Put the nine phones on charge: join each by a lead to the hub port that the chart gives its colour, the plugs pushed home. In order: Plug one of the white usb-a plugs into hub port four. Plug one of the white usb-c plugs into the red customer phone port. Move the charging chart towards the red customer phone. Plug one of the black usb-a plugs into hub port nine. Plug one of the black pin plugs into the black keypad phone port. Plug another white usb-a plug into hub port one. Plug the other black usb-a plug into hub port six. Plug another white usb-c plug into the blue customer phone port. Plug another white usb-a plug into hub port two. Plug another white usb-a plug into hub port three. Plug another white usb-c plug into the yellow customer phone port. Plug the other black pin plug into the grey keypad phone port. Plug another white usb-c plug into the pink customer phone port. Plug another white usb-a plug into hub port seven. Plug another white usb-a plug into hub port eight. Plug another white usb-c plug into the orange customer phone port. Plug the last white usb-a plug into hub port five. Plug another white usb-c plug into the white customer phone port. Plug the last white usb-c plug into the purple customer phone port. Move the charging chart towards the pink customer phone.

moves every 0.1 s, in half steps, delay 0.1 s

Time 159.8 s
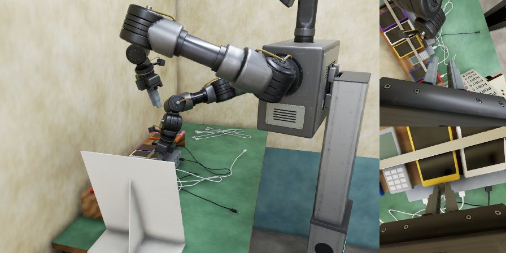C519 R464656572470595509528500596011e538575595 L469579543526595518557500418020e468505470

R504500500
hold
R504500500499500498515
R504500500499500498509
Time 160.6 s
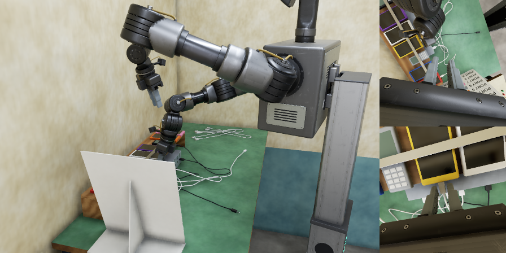C519 R465656572470595509529500596020e538575595 L469579543526595518557500418020e468505470

R504484500
R512454500
R519426512
R528416534500498500500
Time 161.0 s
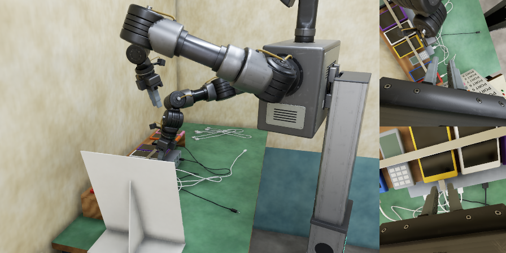C519 R467648573470595509529500596020e538573600 L469579543526595518557500418020e468505470

R537418567500496500500e515454592
R544430593500494500500e526438613
R547438612e535420620
R549444616499494498500e539404612
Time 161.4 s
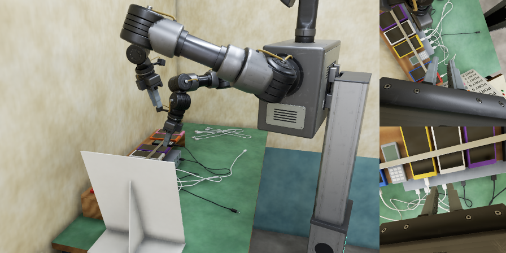C519 R474633589469595508525500597020e542562621 L469579543526595518557500418020e468505470

R548442614499494498500e550398606
R551442612499494498500e557402594
R550442610499494498500e566424586
R552440609501494497500
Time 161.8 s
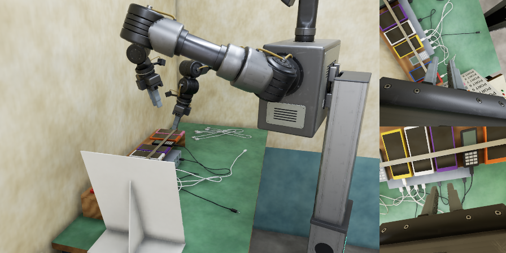C519 R484622612469595507521500598020e554543642 L469579543526595518557500418020e468505470

R555430603499494498500e574444569
R561420590e579428562
R568408571500496500500e579416552
R575400548e579412540
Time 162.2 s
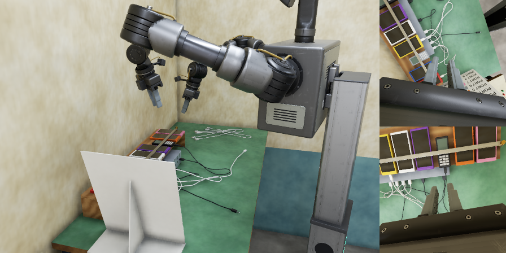C519 R496606631469595506518500598020e570529655 L469579543526595518557500418020e468505470

R575396529502496499500e578402527
R573394516e578396515
R565406506499498498500e569408504
R553424502e555436501
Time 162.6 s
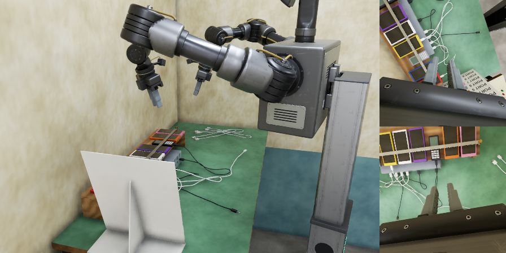C519 R510585636468595506516499599020e585510659 L469579543526595518557500418020e468505470

R533454500e533466500
R514480500
hold
hold
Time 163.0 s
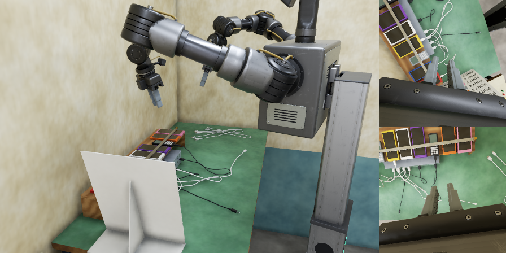C519 R515579636469595505516500599020e590505660 L469579543526595518557500418020e468505470

hold
hold
hold
R502498499
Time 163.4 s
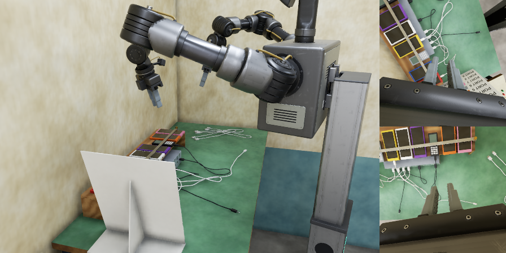C519 R515579636469595505516500599020e590505659 L469579543526595518557500418020e468505470

hold
hold
hold
B500500501
B500500505
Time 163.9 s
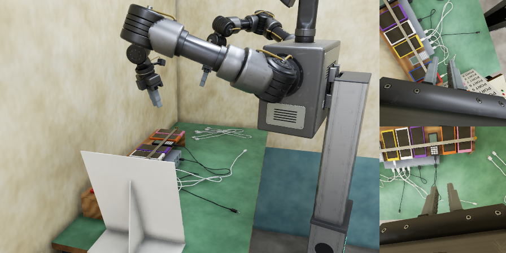C519 R515579636469595505516500599020e590505659 L469579543526595518557500418020e468505470

B500500512
B500500520
B500500526
R497498495 L497500495 B500500532
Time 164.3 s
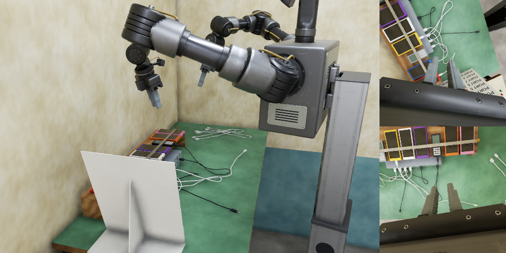C519 R510579632469595504512500599020e582505658 L468579538525595519560500420020e471505463

B500500538
L501500497 B500500544
B500500550
B500500555
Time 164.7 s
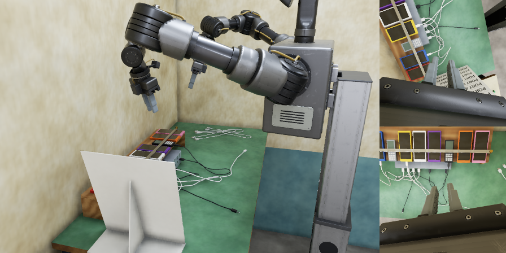C519 R496579620469595500500500600020e564505654 L466579521523595522569500428020e478505446

R499500498500498500500 B500500560
L501500497 B500500565
L500500496 B500500568
B500500573
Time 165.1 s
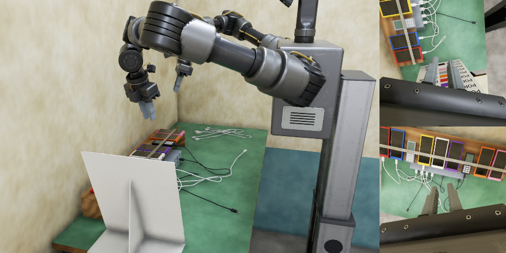C519 R479579599469595494481500598020e539505644 L467579496518595525581500441020e493505424

B500500577
B500500580
B500500581
B500500585
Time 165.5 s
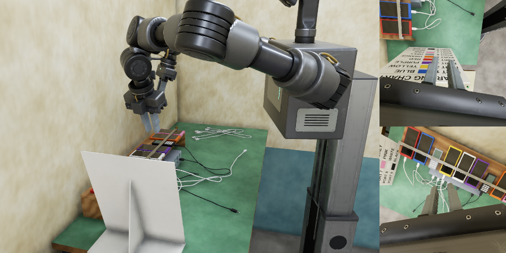C519 R463579568472595488460500592020e510505625 L475579465512595529592500461020e517505400

B500500586
R501498497 B500500587
B500500587
B500500588
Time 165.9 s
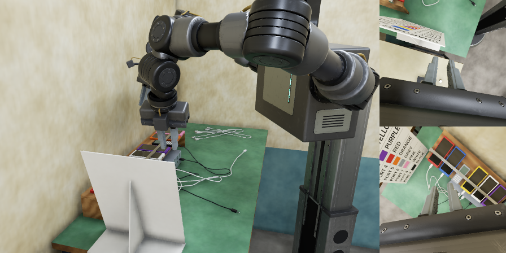C519 R454579530476595481438500578020e485505597 L491579434505595531599500485020e548505382

L503498501 B500500588
B500500588
R503500501 B500500585
B500500584
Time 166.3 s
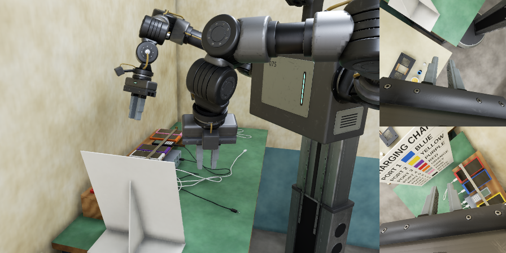C519 R454579491481595475420500560020e468505564 L515579407496595531599500511020e583505371

B500500582
B500500578
B500500574
B500500572
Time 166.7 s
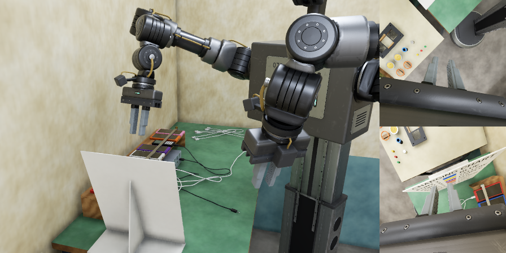C519 R464579456488595472408500540020e460505531 L543579389489595530594500534020e617505370

B500500568
R499498503 B500500563
L498500501 B500500557
B500500552
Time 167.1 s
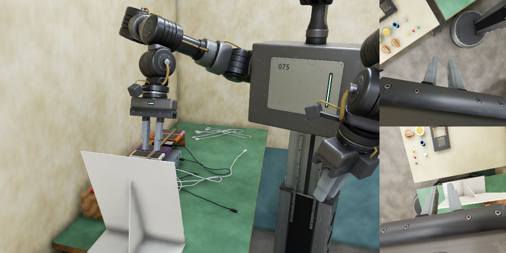C519 R478579430493595470402500521020e459505504 L568579379484595527586500552020e643505375

B500500548
B500500542
R499500503 B500500535
B500500529
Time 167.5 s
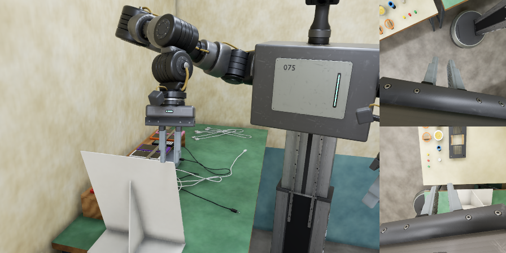C519 R490579414497595469400500508020e461505485 L586579375480595524578500563020e661505381

B500500522
L497500502 B500500516
R497500502500502500500 B500500509
B499500504
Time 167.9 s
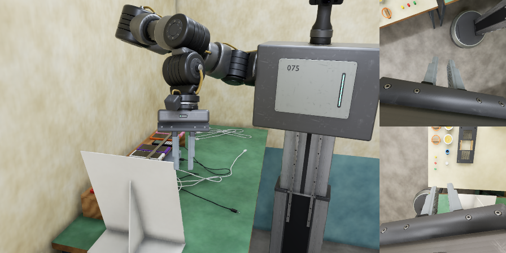C519 R496578407499595469400500502020e463505478 L595579375479595523574500567020e667505384

L498498501 B492500500
B481500500
B469500500
R506494513 B458500500
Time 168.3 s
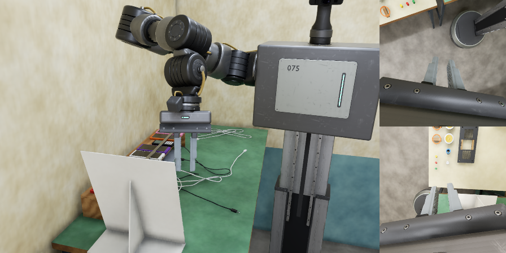C519 R498579410499595470400500502020e466505484 L596580378479595524574499568020e670505390

B448500500
B441500501
B435500501
B433500501
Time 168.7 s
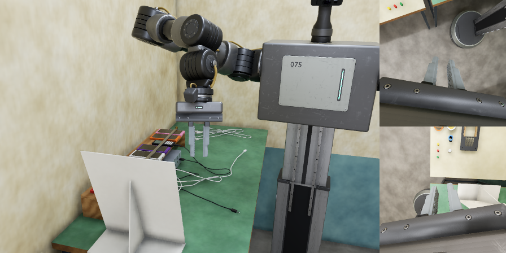C519 R508579432499595469400500502020e475505506 L606579400479595523574500568020e680505413

B433500501
B435500501
B439500501
B445500500
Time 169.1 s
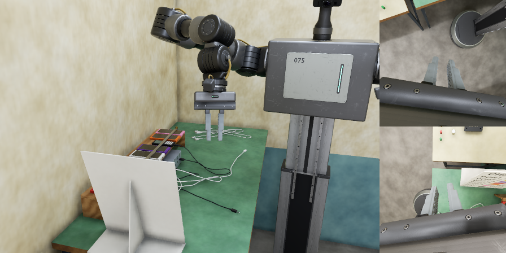C519 R519578458499595469400500502020e486505531 L618579426479595523573500568020e691505438

L498502497 B454500500
B464500500
B476500501
B488500500
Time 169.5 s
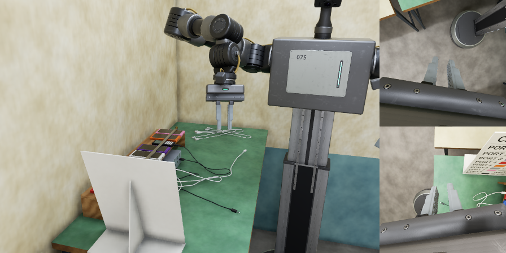C519 R526578475499595468400500502020e492505546 L625578443478595522573501568020e697505453

B496500497
B500500491
B501500482
B501500472
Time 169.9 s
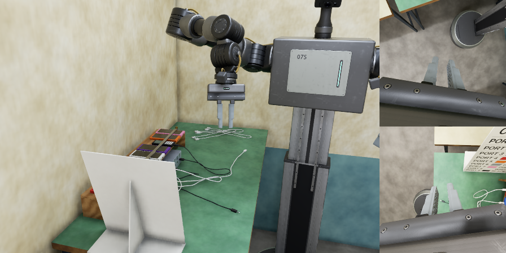C519 R525579477499595469400500503020e492505550 L623579443479595523574500567020e694505452

R497498507 L497498507 B500500463
R497498507 B500500455
B500500448
R498500501 L497500499 B500500441
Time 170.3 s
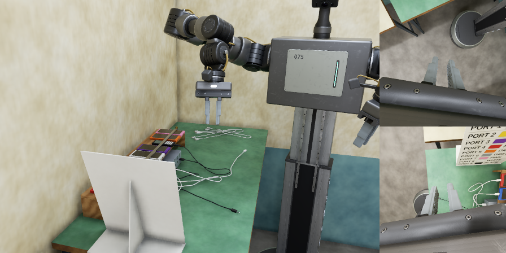C519 R514578491495595469401500515020e489505568 L607579446482595525582500558020e677505445

B500500435
B500500430
B500500425
B500500420
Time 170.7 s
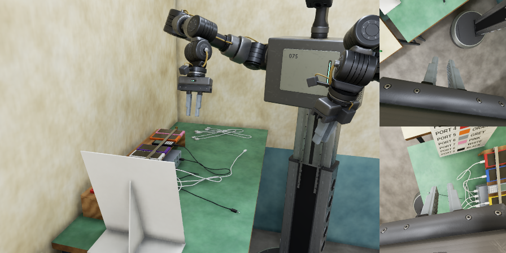C519 R498579516489595471406500534020e489505599 L581579454487595529591500541020e648505440

R500500504 B500500418
L499498503 B500500416
B500500416
B500500416
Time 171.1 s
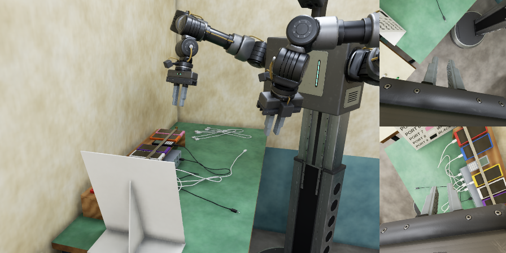C519 R486579551483595474417500555020e497505634 L551579471494595531598500518020e613505441

B500500416
R501498502 B500500418
B500500420
B500500424
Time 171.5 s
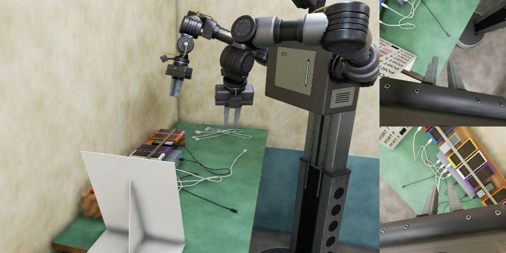C519 R483579589477595479433500574020e514505665 L527579495502595531600500493020e580505451

L502500499 B500500429
B500500434
B500500440
B500500449
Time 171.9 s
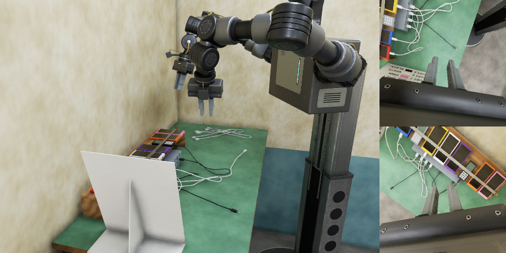C519 R487579620473595484449500586020e532505688 L511579519508595530596500473020e555505464

R501500497 B500500456
L502500496 B500500464
R501500494 B500500471
R500498496 B500500481
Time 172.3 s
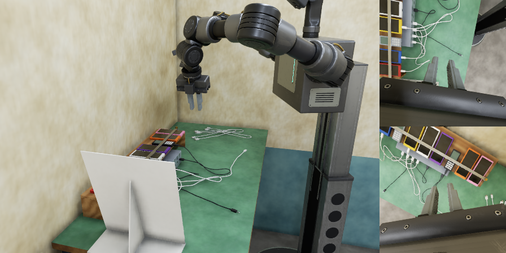C519 R493579638471595488460500592020e544505698 L505579534512595529592500461020e542505473

R500498496 B500500489
L500500496
hold
R501500497 L501500497
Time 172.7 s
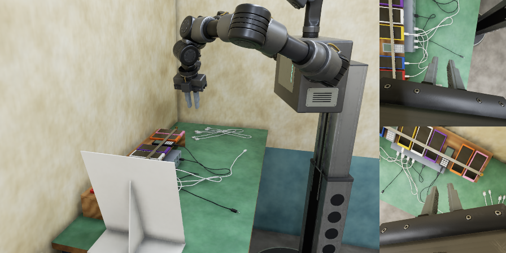C519 R494579641471595488463500593020e546505700 L503579538513595529591500459020e540505475

hold
hold
hold
L514526496500516500506
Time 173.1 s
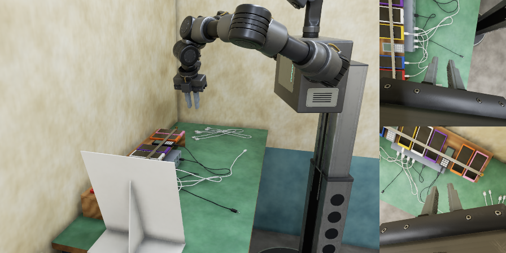C519 R494579641471595489463500593020e546505700 L503579538513595529591500459020e540505475

L530556488500534500500
L544586480500552500500
L551602475500562500500
L557612474500566500500
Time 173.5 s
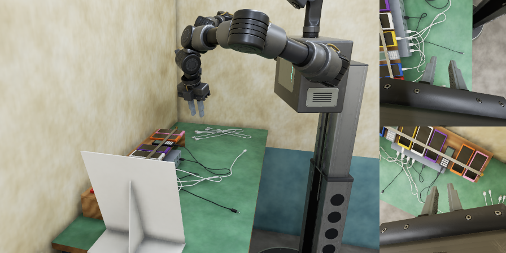C519 R494579641471595489463500593020e546505700 L510592535520595524577500436026e538512474

L558612476500568500500e481540512
L558614476500570500500
L558612476500570500500
L557612474500570500500
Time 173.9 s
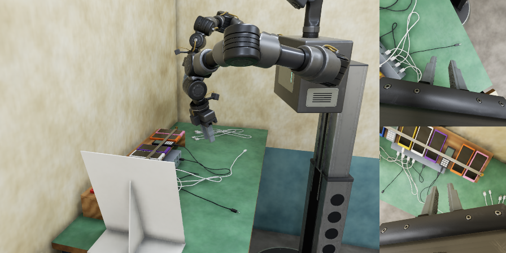C519 R494579641471595489463500593020e546505700 L522615530529595512538500407026e534522477

L554612473500570500500
L554614473499568503500e481580526
L554614473501568502500e483584522
L554612473500568500500e489596524
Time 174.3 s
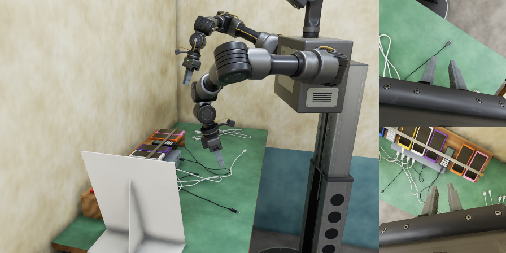C519 R494579641471595489463500593020e546505700 L533639525531595497489500401026e529537482

L550612474500568500500e494600525
L539608480501554502500e505608516
L528600485499540503500e510594515
L516586492499522503500e512578511
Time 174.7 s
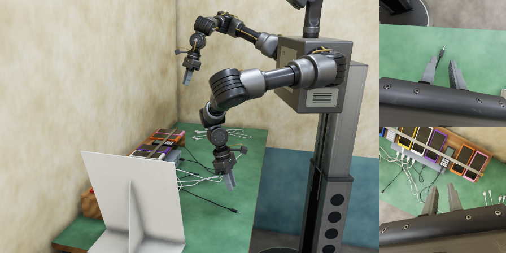C519 R494579641471595488463500593020e546505700 L542662520527595484449500414026e530558486

L507566496e515566505
L500536500e512540497
hold
hold
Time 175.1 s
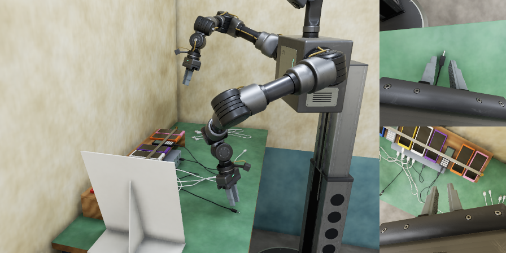C519 R494579641471595489463500593020e546505700 L544673519525595482443500418026e532567487

hold
hold
L500514500
L500530500
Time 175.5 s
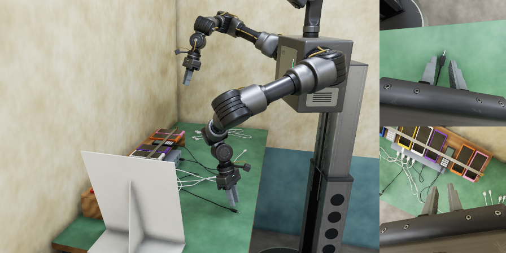C519 R494579641471595489463500593020e546505700 L544674520525595482443500418026e532567487

L500538500502502499500
L497532499
L498520501501502502500
hold
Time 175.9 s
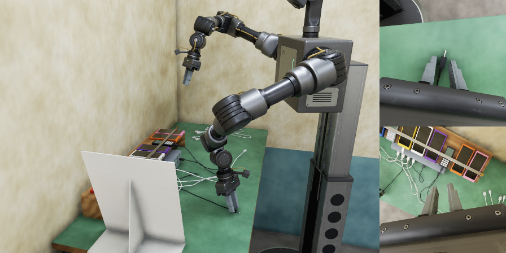C519 R494579641471595489463500593020e546505700 L543680519525595483442500418026e533572489

hold
L500500500500500500474
hold
hold
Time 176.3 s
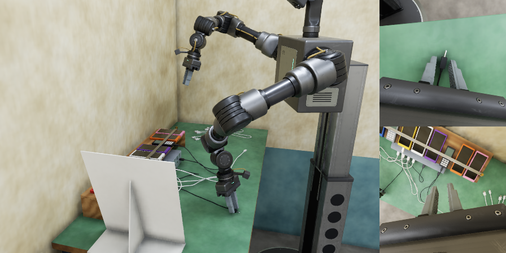C519 R494579641471595489463500593020e546505700 L544681520525595483442500418015e533572489

hold
L500494500
L500468500
L500440500
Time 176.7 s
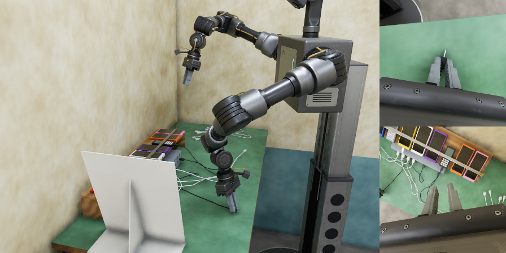C519 R494579641471595489463500593020e546505700 L544678520525595483442500418011e533570488

L500428500499500498500
L502434499
L502458499
hold
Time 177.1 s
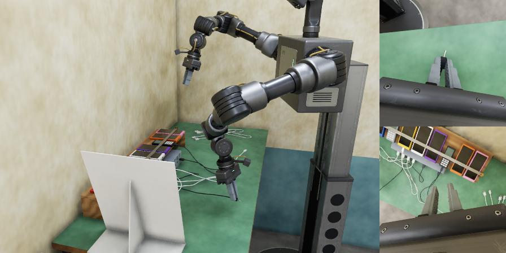C519 R494579641471595489463500593020e546505700 L544666520525595482442500418011e531562485

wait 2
L500500500
hold
L501500502
hold
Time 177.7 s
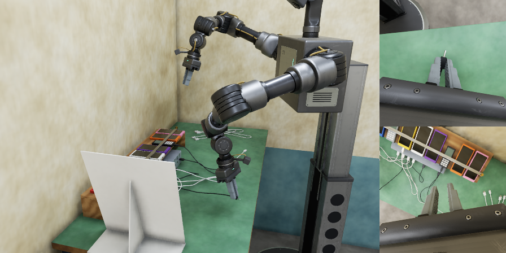C519 R494579641471595489463500593020e546505700 L544666519526595482442500418011e531562485

hold
hold
L486496508500478500500
L471492518500452500500
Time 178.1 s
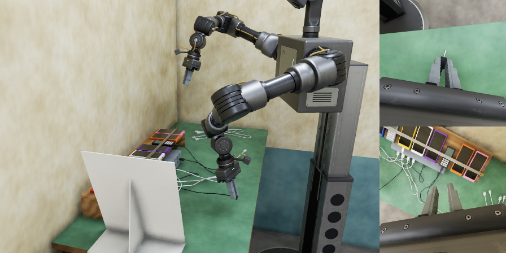C519 R494579641471595489463500593020e546505700 L543665520526595483447500416011e531562485

L455486526500430500500
L446486531500416500500
L440484535500406500500e508498479
L440484535500404500500e510502478
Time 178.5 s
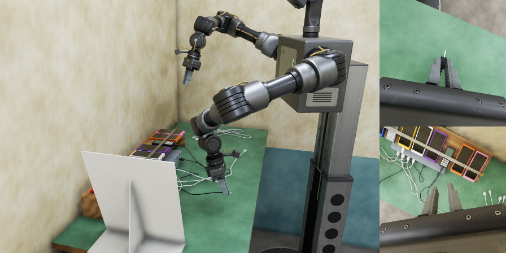C519 R494579641471595489463500593020e546505700 L532663526532595500501500400011e532562482

L437484535501406502500e511506476
L437484535501406502500
L434484534500404500500
L433484532500404500500
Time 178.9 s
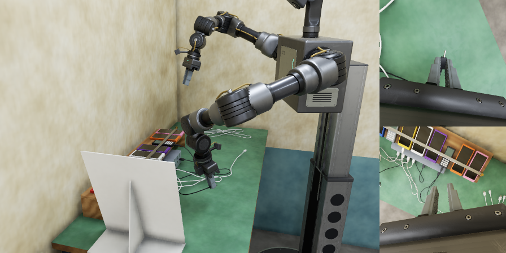C519 R494579641471595489463500593020e546505700 L519659533524595520564500423011e535564477

L433484532500404500500
L430484532501404502500
L432484531500404500500
L431482529500404500500e502512503
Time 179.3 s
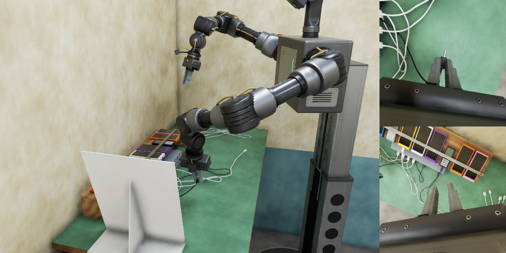C519 R494579641471595489463500593020e546505700 L505656539506595531598500481011e537568475

L431482529498404501500e499510510
L433484528498404501500e494510520
L432484526500404500500
L430484525501404502500
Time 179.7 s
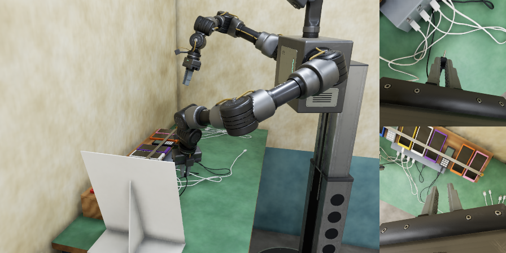C519 R494579641471595489463500593020e546505700 L490653545486595527588499547011e536570479

L432484523501404502500
L434486522498408501500
L431498522498420501500
L429516523500438500500
